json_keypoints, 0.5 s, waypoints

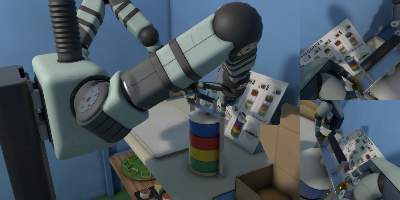R 499 -55 253, -4 25 -97, 72 68 15, 9, tips 12 24 104, 13 55 105, 5 37 62, -8 34 56. L 478 94 253, 3 -23 -97, -99 -11 -1, 10, tips 12 -23 105, 13 -55 105, 6 -36 63, -8 -34 55. Base. Camera -81 -778 654, 38 85 -36, 90 -43 -6
{"right": {"points": [503.2, -85.0, 369.2, 488.4, -65.1, 250.9, 509.4, -45.4, 255.2], "thumb": [12.4, 24.1, 104.4], "index": [12.5, 54.6, 105.3], "middle": [5.5, 37.0, 62.1], "ring": [-8.4, 33.6, 55.7]}, "left": {"points": [473.5, 121.6, 369.6, 462.9, 92.2, 252.8, 492.2, 95.3, 253.0], "thumb": [12.3, -23.3, 104.7], "index": [12.6, -54.7, 105.4], "middle": [5.6, -36.2, 62.9], "ring": [-8.2, -33.8, 55.5]}, "base": [0.0, 0.0, 0.000]}

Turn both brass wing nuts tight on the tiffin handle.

{"right": {"points": [503.2, -83.4, 368.5, 485.0, -53.4, 252.9, 511.9, -55.0, 251.4], "thumb": [14.0, 25.5, 104.3], "index": [11.9, 54.3, 105.2], "middle": [5.5, 36.9, 62.1], "ring": [-8.4, 33.4, 55.8]}, "left": {"points": [474.2, 122.4, 369.6, 467.8, 103.3, 250.6, 487.6, 85.8, 255.3], "thumb": [10.4, -25.2, 104.6], "index": [12.5, -52.9, 105.4], "ring": [-8.2, -33.7, 55.9]}, "base": [0.1, -0.1, 0.000]}
